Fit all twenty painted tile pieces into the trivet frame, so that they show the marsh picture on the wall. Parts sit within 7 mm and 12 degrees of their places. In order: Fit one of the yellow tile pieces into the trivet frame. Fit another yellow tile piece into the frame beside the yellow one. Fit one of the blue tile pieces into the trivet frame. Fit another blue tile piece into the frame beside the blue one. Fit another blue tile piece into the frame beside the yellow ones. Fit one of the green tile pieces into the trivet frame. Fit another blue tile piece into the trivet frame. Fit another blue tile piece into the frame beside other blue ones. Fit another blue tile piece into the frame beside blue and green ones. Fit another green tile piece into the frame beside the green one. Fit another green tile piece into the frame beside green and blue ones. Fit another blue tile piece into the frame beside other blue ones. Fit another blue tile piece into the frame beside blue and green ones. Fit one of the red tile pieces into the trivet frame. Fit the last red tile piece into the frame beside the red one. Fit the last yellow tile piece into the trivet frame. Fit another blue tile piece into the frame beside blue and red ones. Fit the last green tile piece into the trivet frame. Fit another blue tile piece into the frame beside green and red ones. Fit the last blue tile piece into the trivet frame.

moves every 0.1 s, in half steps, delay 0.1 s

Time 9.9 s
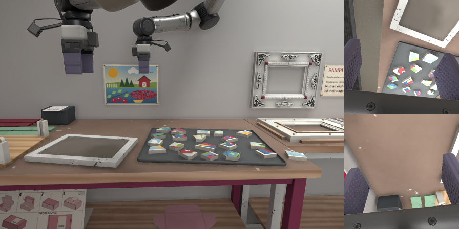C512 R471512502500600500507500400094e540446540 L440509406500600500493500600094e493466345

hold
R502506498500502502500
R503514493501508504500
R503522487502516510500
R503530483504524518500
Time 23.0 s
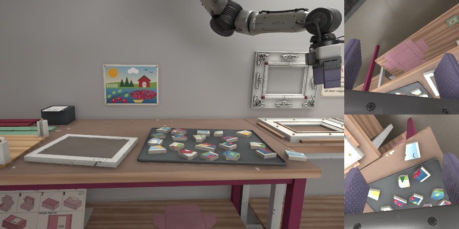C512 R615517422518598496469502405094e552460483 L436509317500600500430500572094e516466305

R486518523500490502500
R475530536501484504500
R467538548501480504500
R457550562501474506500e446524527
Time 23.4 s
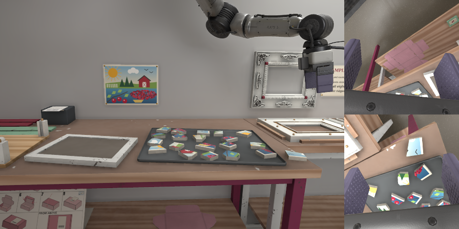C512 R611521428516599498477502403092e548461485 L436509317500600500430500572094e516466305

R452558573499470506500e436528527
R447564578499468506500e433524530
R445566583499468506500e434518528
R445566583500468508500e435516523
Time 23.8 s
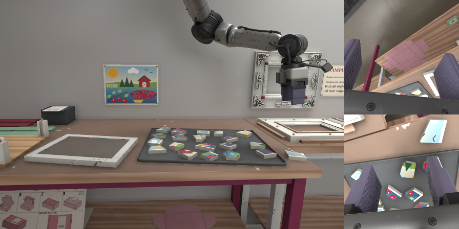C512 R600534444512599501500501400060e535466491 L436509317500600500430500572094e516466305

R445566583500468508500e437514521
R445566581499468506500e440514518
R445566581497468507500e444512514
R447562578497468507500e449510508
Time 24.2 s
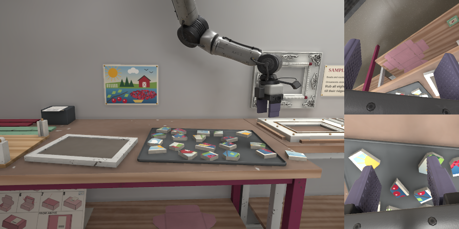C512 R588549461506600502524501403060e521469496 L436509317500600500430500572094e516466305

R451560571497468505500e456510505
R461556557499472504500e469512498
R470550543499476504500
R482540524498484502500
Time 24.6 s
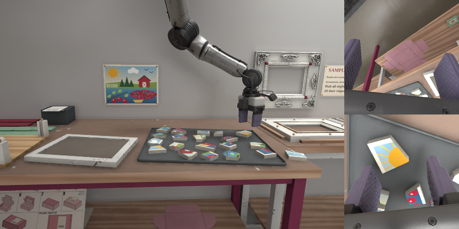C512 R578562476501600501546500411060e512472496 L436509317500600500430500572094e516466305

R492530512498490502500
R498516502
hold
hold
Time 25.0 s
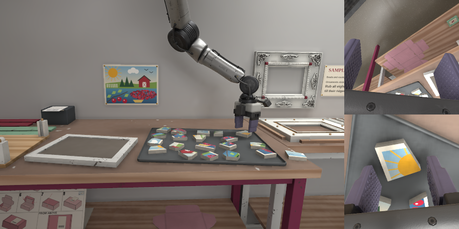C512 R577567478500600500551500414060e512474494 L436509317500600500430500572094e516466305

R500508500
R500516500
R500518500
R500516500
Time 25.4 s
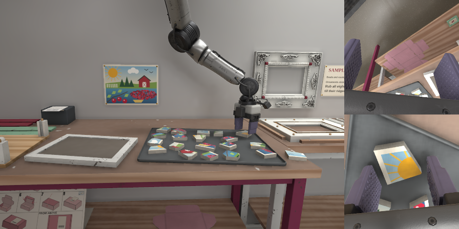C512 R576570478500600500551500414060e512475494 L436509317500600500430500572094e516466305

R500510500
hold
hold
R500500500500500500487
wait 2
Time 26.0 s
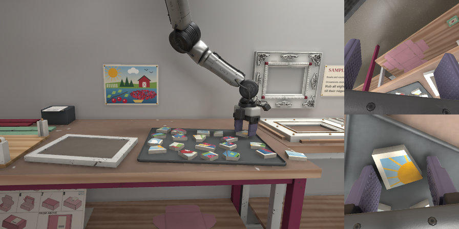C512 R576571478500600500551500414060e513475492 L436509317500600500430500572094e516466305

hold
hold
hold
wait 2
R500486500
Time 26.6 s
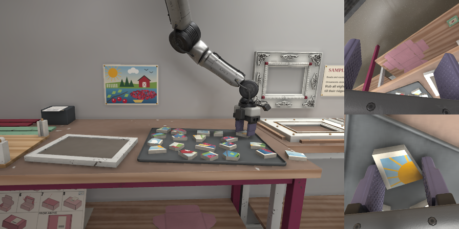C512 R576571478500600500551500414049e513475492 L436509317500600500430500572094e516466305

R496470501
R477458499500498500500
R452454494500494500500e443484530
R418468488500490500500e418488527
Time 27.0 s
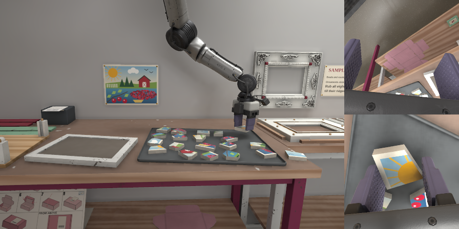C512 R573564478500600500552500415049e510473496 L436509317500600500430500572094e516466305

R392488483500488500500e404492520
R378498480500484500500e397490513
R375500479500480500500e397486507
R374502481500480500500e398482502
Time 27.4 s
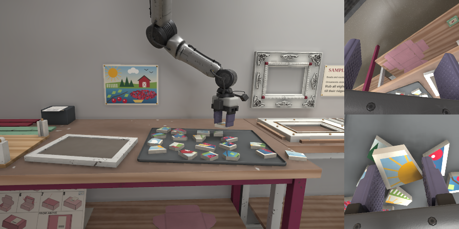C512 R550561474500600500561500421049e490470500 L436509317500600500430500572094e516466305

R374502481500482500500e400480498
R373500479500482500500e403474495
R373500479498480500500e409470492
R374500481498480500500e412466489
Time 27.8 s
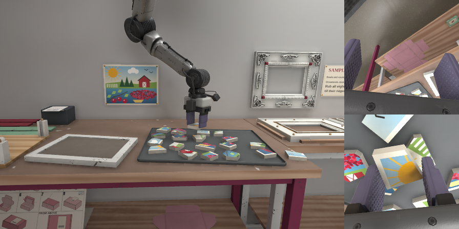C512 R522561469500600500572500431049e468466500 L436509317500600500430500572094e516466305

R374500481500480500500e418464486
R376500480500480500500e423462485
R373500479500480502500e429460484
R376500480500482502500e436458485
